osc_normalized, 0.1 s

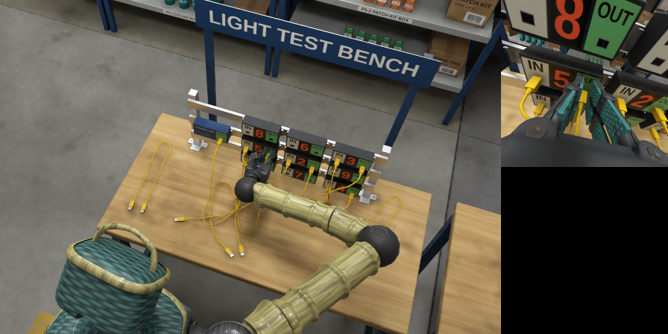R 858 -254 1030, 88 -22 -42, -24 -97 0, 15. Base. Camera -191 -265 2591, 54 4 -84, 11 -99 3

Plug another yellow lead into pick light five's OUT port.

[0.013, 0.000, 0.002, 0.000, 0.000, 0.000, 0.90, 0.000, 0.000, 0.000]
